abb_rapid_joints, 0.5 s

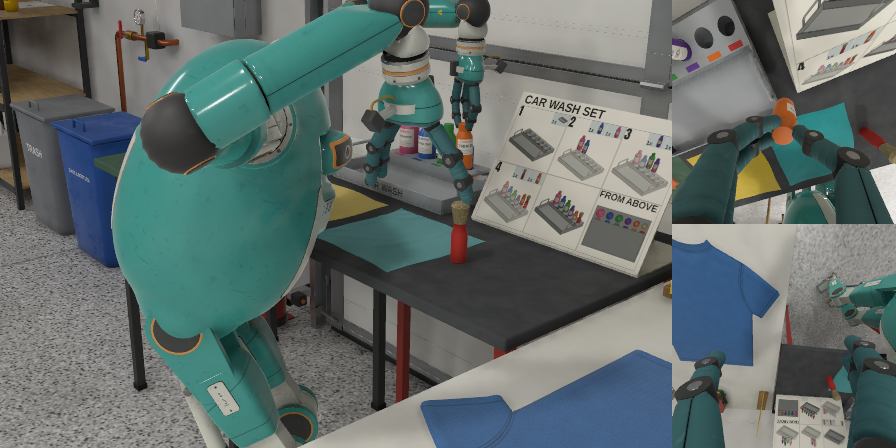R joints -48 92 97 115 -60 103 66, 289 -429 1115, 14 17 -98, -77 63 0, 126, tips 0 -75 146, 12 74 147, -12 74 147. L joints 95 92 -61 111 -75 96 -31, 434 336 1012, -2 0 -100, 26 -97 0, 14, tips 0 17 145, 12 -11 146, -12 -17 147. Torso joints 437. Base. Camera 218 -1568 1468, -3 94 -34, 100 3 -1
T_ROB_R: MoveAbsJ [-47.7,91.8,96.6,115.4,-59.8,102.7,66.0], vmax, fine, tool0;
T_ROB_R: g_MoveTo 126.1;
T_ROB_R: Set_thumb [0.0,-74.9,145.6];
T_ROB_R: Set_index [11.5,73.6,146.7];
T_ROB_R: Set_middle [-11.5,73.6,146.7];
T_ROB_L: MoveAbsJ [94.6,91.8,-61.4,111.2,-74.8,95.5,-31.4], vmax, fine, tool0;
T_ROB_L: g_MoveTo 13.6;
T_ROB_L: Set_thumb [0.0,17.0,144.8];
T_ROB_L: Set_index [11.5,-11.0,145.9];
T_ROB_L: Set_middle [-11.5,-16.5,146.9];
Set_torso [436.9];
Set_base [0.0,0.0,0.0];

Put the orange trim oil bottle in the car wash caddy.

T_ROB_L: MoveAbsJ [91.1,95.1,-59.1,91.1,-78.4,100.5,-88.3], vmax, fine, tool0;
T_ROB_L: g_MoveTo 0.0;
T_ROB_L: Set_thumb [0.0,-8.4,132.0];
T_ROB_L: Set_index [11.5,6.6,137.2];
T_ROB_L: Set_middle [-11.5,6.6,136.9];
Set_base [-0.2,-0.1,0.0];
